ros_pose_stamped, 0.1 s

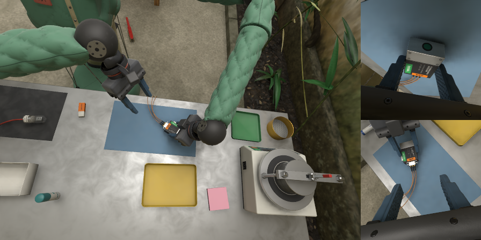R 606 339 188, 29 40 -87, 81 -59 0, 62. L 654 465 29, -29 -41 -86, 81 -58 0, 50. Camera 852 374 693, -33 16 -93, 7 99 14
right_pose: {position: {x: 0.6055, y: 0.3386, z: 0.1884}, orientation: {x: -0.862, y: -0.436, z: -0.230, w: 0.116}}
right_gripper: {position: 0.0620}
left_pose: {position: {x: 0.6538, y: 0.4655, z: 0.0289}, orientation: {x: 0.858, y: 0.443, z: -0.232, w: 0.119}}
left_gripper: {position: 0.0497}

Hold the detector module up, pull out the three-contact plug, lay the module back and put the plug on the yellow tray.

right_pose: {position: {x: 0.6054, y: 0.3389, z: 0.1883}, orientation: {x: -0.862, y: -0.436, z: -0.230, w: 0.116}}
left_pose: {position: {x: 0.6537, y: 0.4656, z: 0.0282}, orientation: {x: 0.858, y: 0.442, z: -0.231, w: 0.120}}
left_gripper: {position: 0.0399}
